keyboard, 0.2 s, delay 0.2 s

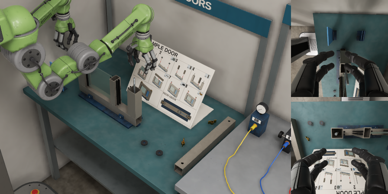R -7 1058 1477, -1 100 -1, -75 0 66, 64, tips 18 -41 147, 18 40 146, -18 40 146, -18 -41 147. L -370 1094 1693, 0 100 -1, 68 1 74, 26, tips 18 21 147, 18 -21 146, -18 -21 146, -18 21 147. Base. Camera 2121, 1 64 77, 100 -1 0

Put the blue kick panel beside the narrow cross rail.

L> a23 f26 s2 x1
